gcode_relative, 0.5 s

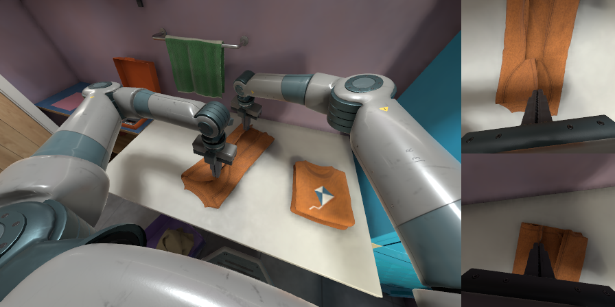R 724 134 51, 24 -2 -97, -28 -96 -5, 2. L 414 174 68, 2 4 -100, -4 -100 -4, 3. Base. Head 18 50. Camera 129 26 566, 61 20 -77, 31 -95 0

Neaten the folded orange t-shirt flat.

T1 G91 G1 X-6.5 Y-14.6 Z-1.9 A1.5 B-0.3 C-1.5 S0.0
T2 G91 G1 X-1.9 Y-13.8 Z-3.3 A1.2 B-0.7 C2.7 S4.5
